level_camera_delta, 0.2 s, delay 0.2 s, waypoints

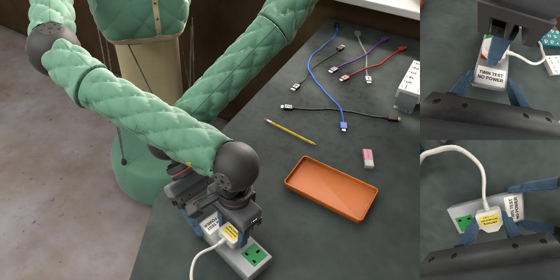R 30 720 463, 0 100 0, -63 0 77, 49. L -14 744 509, 47 70 -55, -76 0 -65, 69. Camera 769, -2 69 72, 100 3 0

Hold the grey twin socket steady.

R500517500500500501490 L500500500500501501490
